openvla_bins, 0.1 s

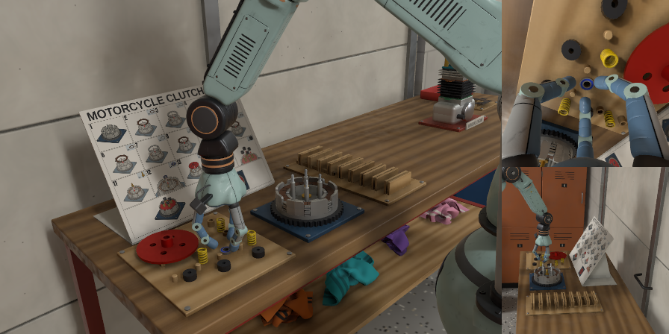R -49 142 896, 7 93 36, -62 -24 75, 31, tips 0 -24 146, 20 11 146, -20 12 147. Base. Camera 1334, -6 -93 -37

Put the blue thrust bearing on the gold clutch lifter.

128 131 129 128 128 128 56 128 128 128 128 128 128 128 128 128 128 128 128
